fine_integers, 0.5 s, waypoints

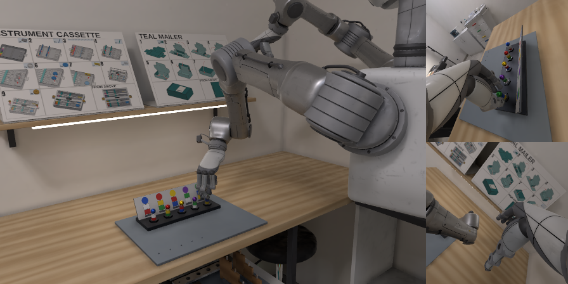R 545 -140 451, 0 0 -100, 100 0 0, 104, tips 9 -10 133, 25 112 135, 7 113 135, -11 113 131. L 623 41 62, 0 0 -100, 37 -93 0, 20, tips 16 -32 134, 26 -69 136, 7 -68 135, -11 -43 71. Base. Camera -158 824 497, 67 -70 -23, -73 -69 -2
54514,-14043,45106,-22195,-22204,39,10370,876,-1000,13306,2490,11226,13491,653,11269,13534,-1139,11309,13134,62286,4099,6191,-30864,-5858,32,1992,1555,-3247,13446,2582,-6890,13588,724,-6828,13528,-1066,-4328,7115,0,0,0

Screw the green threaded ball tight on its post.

54457,-14059,45154,-22206,-22216,44,10370,877,-993,13308,2491,11221,13493,655,11266,13535,-1140,11305,13136,62190,4071,6317,-30876,-5635,71,1111,1655,-3747,13446,2582,-6190,13588,724,-6328,13528,-1068,-4371,7088,-16,4,-1
